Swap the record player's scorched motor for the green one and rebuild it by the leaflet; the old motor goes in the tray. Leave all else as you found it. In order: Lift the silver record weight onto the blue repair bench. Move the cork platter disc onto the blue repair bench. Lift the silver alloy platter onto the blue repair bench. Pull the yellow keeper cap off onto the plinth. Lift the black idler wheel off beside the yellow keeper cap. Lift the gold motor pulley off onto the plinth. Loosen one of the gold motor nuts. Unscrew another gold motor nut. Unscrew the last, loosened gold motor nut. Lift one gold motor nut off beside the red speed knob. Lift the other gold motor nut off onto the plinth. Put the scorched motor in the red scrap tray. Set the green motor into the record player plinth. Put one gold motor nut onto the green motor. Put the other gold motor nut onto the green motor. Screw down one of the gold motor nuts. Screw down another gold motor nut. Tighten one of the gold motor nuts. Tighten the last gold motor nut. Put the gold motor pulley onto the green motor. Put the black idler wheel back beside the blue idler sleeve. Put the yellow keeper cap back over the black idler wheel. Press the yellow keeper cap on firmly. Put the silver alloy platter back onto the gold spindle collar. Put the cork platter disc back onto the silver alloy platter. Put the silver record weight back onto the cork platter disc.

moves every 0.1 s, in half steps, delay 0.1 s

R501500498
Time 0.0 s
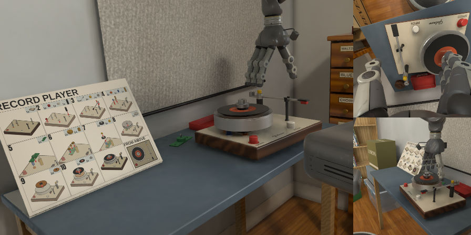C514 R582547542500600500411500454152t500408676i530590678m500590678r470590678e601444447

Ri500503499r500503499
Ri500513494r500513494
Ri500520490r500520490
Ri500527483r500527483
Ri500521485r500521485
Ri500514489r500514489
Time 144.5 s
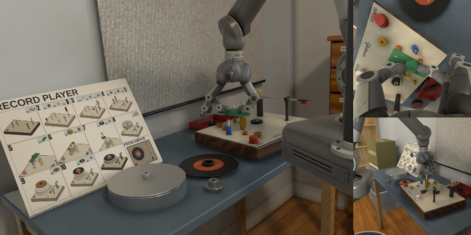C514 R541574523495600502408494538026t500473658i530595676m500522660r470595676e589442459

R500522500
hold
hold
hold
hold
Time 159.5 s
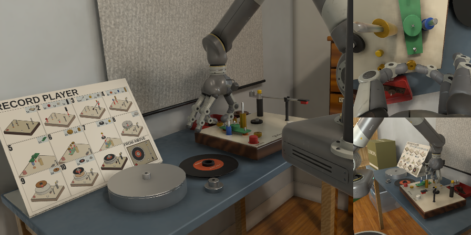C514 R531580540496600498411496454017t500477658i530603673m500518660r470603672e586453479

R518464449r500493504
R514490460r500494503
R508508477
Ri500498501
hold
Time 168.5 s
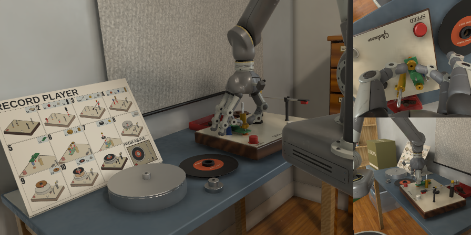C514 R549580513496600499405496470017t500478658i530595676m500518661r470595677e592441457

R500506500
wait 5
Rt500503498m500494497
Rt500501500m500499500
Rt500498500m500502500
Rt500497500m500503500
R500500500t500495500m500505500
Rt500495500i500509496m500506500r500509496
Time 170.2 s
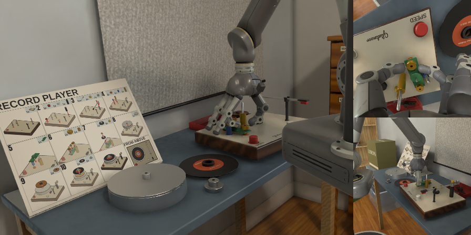C514 R549580513496600499405496470030t500472658i530618663m500525661r470618663e592441456

R497442503500502500500t500490501i500505496m500511502r500505496
R493438508500506500500t500487509m500519515
R492458512500518500500t500478517m500523516r500504496
R492482512498530499500t500472515m500525512r500502498
R491496514497536501500t500470509m500526504r500502498
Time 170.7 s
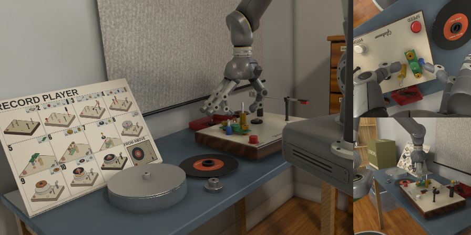C514 R547567515496600500402496479071t500454671i530625657m500548676r470623659e593439450

R490498516499536502500t500471503m500527501
R490498516500536500500t500474500m500527500
R488498515500536500500t500478499m500522500
R486500516502534501500i500500499
R488500517502534501500m500504500r500503497
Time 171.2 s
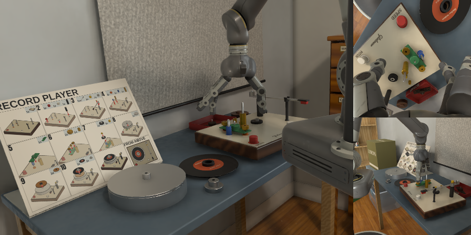C514 R544567519496600501401496514152t500412677i530624657m500589678r470622659e592440453

R488498517500536500500t500497499i500501498
R488498517500536500500i500503497
R488498517500534500500i500503497
R488498517502534501500
R486498516502536501500i500503497
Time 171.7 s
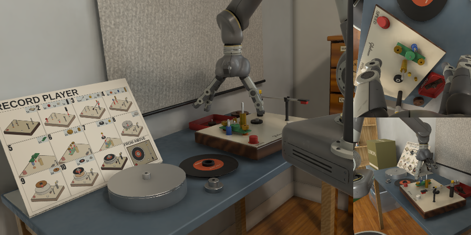C514 R541566524496600502412496547152t500408676i530619662m500590678r470622659e589441456

R488498517499536502500i500503497
R488500515499534502500i500506495
R491502514500534500500
R489506513502530501500i500507493
R490514511502524501500i500503497
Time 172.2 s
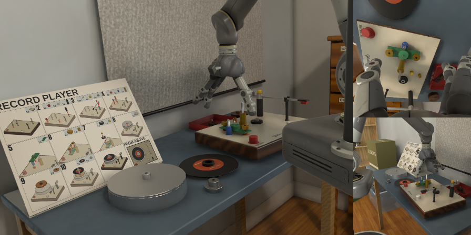C514 R537566529497600504433495574152t500408676i530623659m500590678r470622659e586442459

R495526509500514500500i500502498
R497532503
R499522502i500504496
R500508500
hold
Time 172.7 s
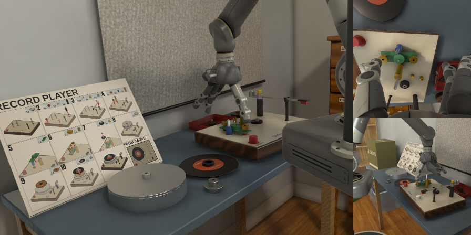C514 R536573530497600504439495579152t500408676i530622659m500590678r470622659e584444463

Ri500503497
hold
hold
Ri500503497
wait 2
R501518498i500503497
R499534497
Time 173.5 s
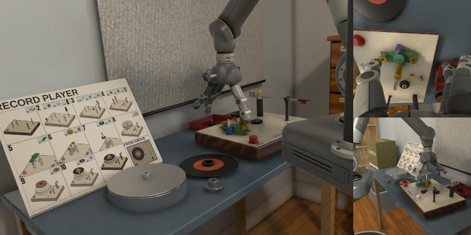C514 R536574530497600504439495579152t500408676i530620661m500590678r470622659e584445463

R484526497
R472514496i500503497
R468508512t500503502
R479504531t500505503i500503497
R505502534t500507504i500503497
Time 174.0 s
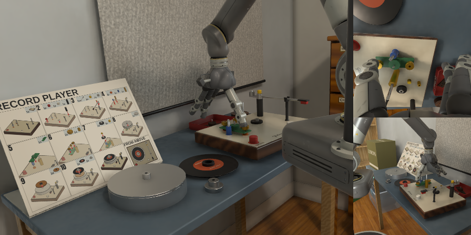C514 R531576532499600502439497579152t500401673i530617663m500590678r470622659e580448468

R532502522t500509505
R545506499t500510505
R542510477t500509504
R522514468i500506495
R497516467t500506502
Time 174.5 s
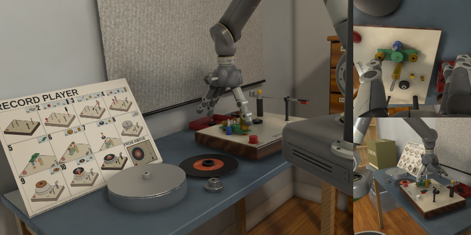C514 R539576531498600502439498580152t500408677i530616665m500590678r470622659e584446465

R471514481
R453506502i500505496
R456500527i500505496e491510518
R475498542t500512505i500505496
R508502539t500513505i500504496
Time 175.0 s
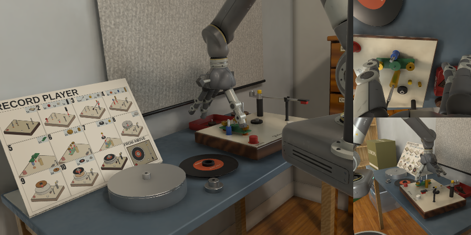C514 R531576532499600502440497580152t500404674i530622660m500590678r470622659e581448468

R532504524t500512505
R545508499
R546514478
R523518466t500504502
R497518465t500502501
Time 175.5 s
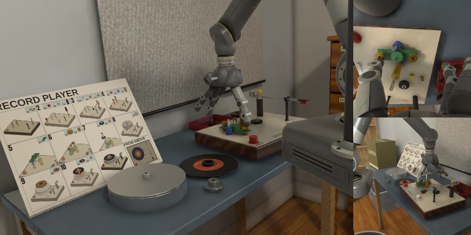C514 R539576531499600502440498580152t500413678i530624657m500590678r470622659e584446466

R472516482t500501501
R457512502t500501501
R460510524t500502501
R477506536
R505504534
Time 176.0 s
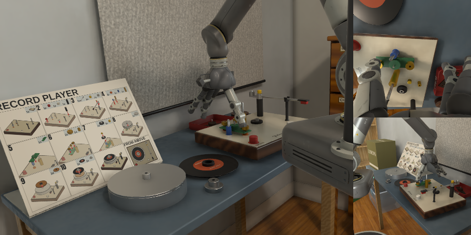C514 R531576532499600501439498579152t500405675i530624657m500590678r470622659e581448469

R531504521t500507503
R545508499t500507503
R543512479
R522514468
R497516467t500504501
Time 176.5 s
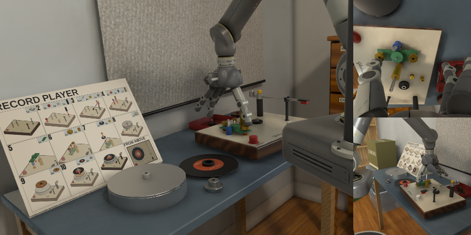C514 R539576531499600502439498579152t500408676i530625657m500590678r470622659e584446466

R469514480t500504501
R453506502
R458500528
R476498543t500511505
R508502537t500512505
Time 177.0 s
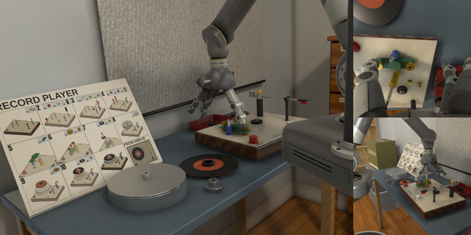C514 R531576532498600502439497580152t500405674i530624657m500590678r470622659e581448469

R532504522t500511505
R545508499
R544514477
R523516466t500503502
R497518465t500501501
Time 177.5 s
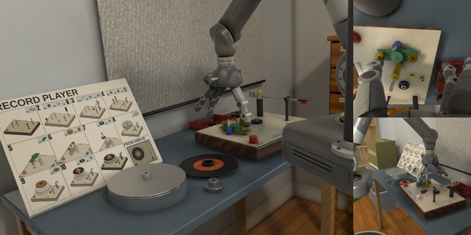C514 R539576531499600502440498580152t500412678i530625657m500590678r470622659e584446466

R471516481t500501501
R457514502t500501501
R460508524t500504502
R478504537t500507503
R507502534
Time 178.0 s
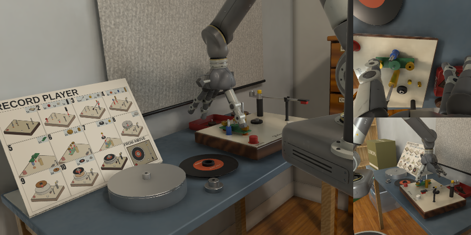C514 R531577533499600502439498579152t500404675i530625657m500590678r470622659e581448469

R530504523t500509503
R542508500t500508503
R543512479t500507502
R522514468
R497516467t500503501
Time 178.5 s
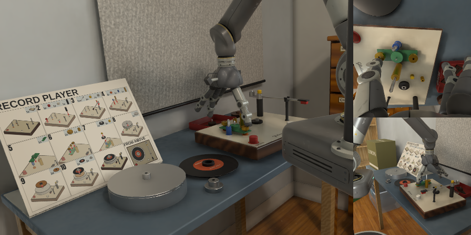C514 R539576531498600502440498580152t500411677i530625657m500590678r470622659e584446466

R471514481
R455510501t500503502
R460506524t500505503
R478504539
R506502536t500509504
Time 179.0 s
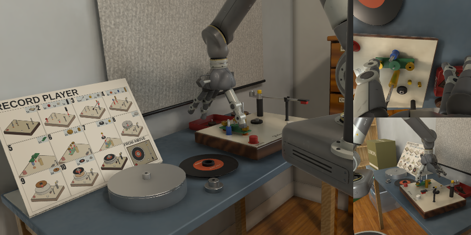C514 R531577532499600502439498579152t500404674i530625657m500590678r470622659e581448469

R531504521
R545508499t500509504
R543512479t500507503
R516514474
R488516479
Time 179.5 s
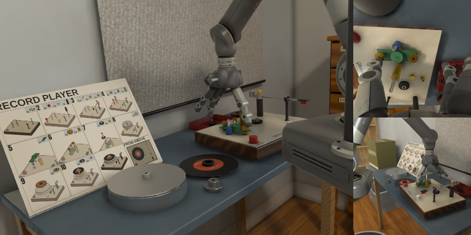C514 R538576531499600502439498579152t500410677i530625657m500590678r470622659e584446467

R486518486t500503501
Rt500503501
hold
hold
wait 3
R482510496
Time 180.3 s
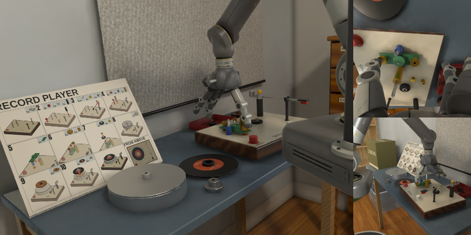C514 R537577530499600501439499579152t500407676i530625657m500590678r470622659e583446467

R467508497
R466506513
R479504531t500506503
R505504534
R531504521t500507504
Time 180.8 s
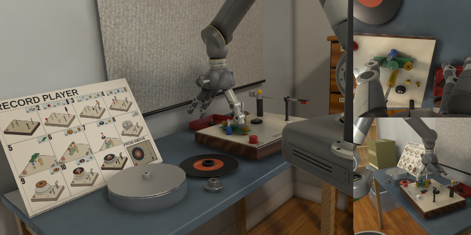C514 R532577534499600502439498579152t500406675i530625657m500590678r470622659e581448470

R545508499
R546512478t500506503
R523514466t500505502
R495516466t500504501
R468514482
